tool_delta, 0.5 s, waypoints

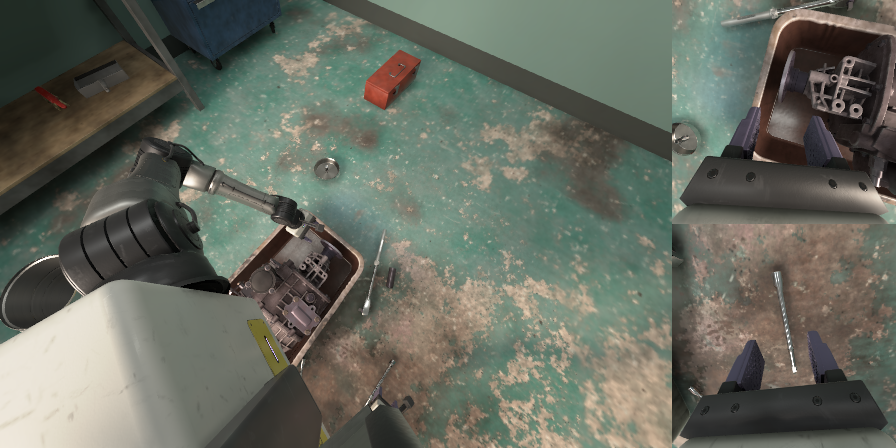R 178 984 -298, 24 93 29, 77 0 -64, 55. L -94 818 287, 43 90 -9, -54 17 -82, 55. Base. Camera 1144, 0 93 36, 100 0 0

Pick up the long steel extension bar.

R500502500500500500500 L502500501 B500500515
